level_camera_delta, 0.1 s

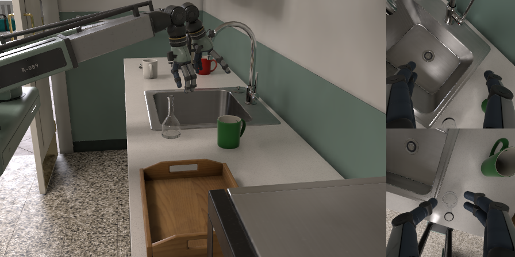R -30 400 1438, 12 99 7, 52 0 -85, 50, tips 0 -34 146, 12 33 147, -12 33 147. L 77 384 1625, 37 90 22, 72 -13 -68, 126, tips 0 75 145, 12 -73 147, -12 -74 147. Camera 582, 0 36 93, 100 -1 0

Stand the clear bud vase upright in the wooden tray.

R491499496500500500501t500500500i500500500m500500500 L500500500t500500500i500500500m500500500
